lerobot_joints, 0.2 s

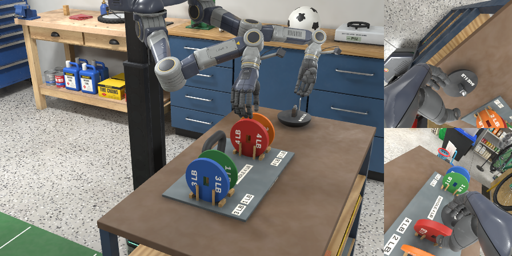R joints 40 72 -67 79 26 -116 110, 570 -353 178, 17 0 -98, 0 -100 0, 49, tips 14 15 125, 21 79 126, 4 78 125, -12 80 122, -27 82 109. L joints -16 80 93 48 -52 -103 56, 614 111 125, -3 -97 -24, -3 -24 97, 55, tips 15 -12 125, 21 -82 125, 4 -82 125, -12 -83 122, -28 -85 109. Torso joints 623. Base. Camera 1057 -1612 729, -45 79 -41, 87 49 -2
{"right_j1.pos": 39.6, "right_j2.pos": 71.5, "right_j3.pos": -66.8, "right_j4.pos": 79.4, "right_j5.pos": 25.8, "right_j6.pos": -115.8, "right_j7.pos": 109.8, "right_grip.pos": 51, "right_thumb_x.pos": 14.5, "right_thumb_y.pos": 14.9, "right_thumb_z.pos": 124.7, "right_index_x.pos": 21.0, "right_index_y.pos": 78.8, "right_index_z.pos": 125.6, "right_middle_x.pos": 4.1, "right_middle_y.pos": 78.2, "right_middle_z.pos": 125.2, "right_ring_x.pos": -12.4, "right_ring_y.pos": 79.6, "right_ring_z.pos": 121.7, "right_little_x.pos": -27.4, "right_little_y.pos": 81.6, "right_little_z.pos": 109.2, "left_j1.pos": -16.2, "left_j2.pos": 79.9, "left_j3.pos": 92.9, "left_j4.pos": 48.2, "left_j5.pos": -51.5, "left_j6.pos": -102.5, "left_j7.pos": 55.9, "left_grip.pos": 57, "left_thumb_x.pos": 15.1, "left_thumb_y.pos": -12.0, "left_thumb_z.pos": 124.7, "left_index_x.pos": 21.0, "left_index_y.pos": -82.1, "left_index_z.pos": 125.5, "left_middle_x.pos": 4.1, "left_middle_y.pos": -82.3, "left_middle_z.pos": 125.3, "left_ring_x.pos": -12.4, "left_ring_y.pos": -82.8, "left_ring_z.pos": 121.6, "left_little_x.pos": -27.7, "left_little_y.pos": -84.9, "left_little_z.pos": 109.2, "t1.pos": 622.6, "forward.pos": 0.0, "left.pos": 0.0, "turn_left.pos": 0.0}

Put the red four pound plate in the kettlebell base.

{"right_j1.pos": 40.0, "right_j2.pos": 70.9, "right_j3.pos": -68.4, "right_j4.pos": 79.1, "right_j5.pos": 26.2, "right_j6.pos": -114.4, "right_j7.pos": 111.0, "right_grip.pos": 40, "right_thumb_x.pos": 15.5, "right_thumb_y.pos": 19.8, "right_thumb_z.pos": 124.7, "right_index_x.pos": 21.0, "right_index_y.pos": 74.0, "right_index_z.pos": 125.6, "right_middle_x.pos": 4.1, "right_middle_y.pos": 73.4, "right_middle_z.pos": 125.2, "right_ring_x.pos": -12.4, "right_ring_y.pos": 74.8, "right_ring_z.pos": 121.7, "right_little_x.pos": -27.4, "right_little_y.pos": 76.8, "right_little_z.pos": 109.2, "left_j1.pos": -16.3, "left_j2.pos": 79.9, "left_j3.pos": 92.9, "left_j4.pos": 48.5, "left_j5.pos": -51.6, "left_j6.pos": -102.6, "left_j7.pos": 55.9, "left_grip.pos": 57, "left_thumb_x.pos": 15.2, "left_thumb_y.pos": -11.7, "left_thumb_z.pos": 124.7, "left_index_x.pos": 20.9, "left_index_y.pos": -82.2, "left_index_z.pos": 124.7, "left_middle_x.pos": 4.1, "left_middle_y.pos": -82.3, "left_middle_z.pos": 125.4, "left_ring_x.pos": -12.4, "left_ring_y.pos": -82.6, "left_ring_z.pos": 121.6, "left_little_x.pos": -27.4, "left_little_y.pos": -84.7, "left_little_z.pos": 109.3, "t1.pos": 622.5, "forward.pos": 0.0, "left.pos": 0.0, "turn_left.pos": 0.0}
